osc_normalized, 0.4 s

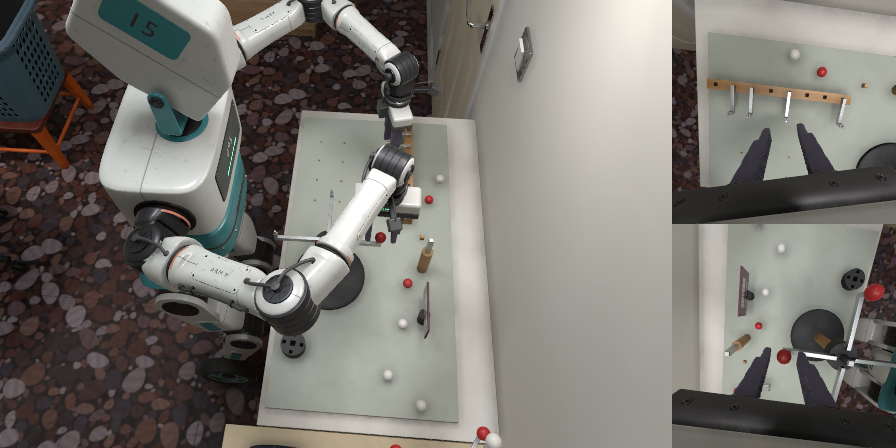R 473 -105 246, -1 0 -100, -100 2 1, 44. L 500 223 158, 0 -1 -100, 25 -97 1, 44. Base. Camera 414 -648 1235, -4 50 -87, 100 6 0

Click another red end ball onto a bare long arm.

[0.039, -0.015, 0.214, 0.000, 0.000, 0.013, 0.32, 0.000, 0.000, 0.000, 0.000, 0.000, 0.000, 0.32, 0.000, 0.000, 0.000]
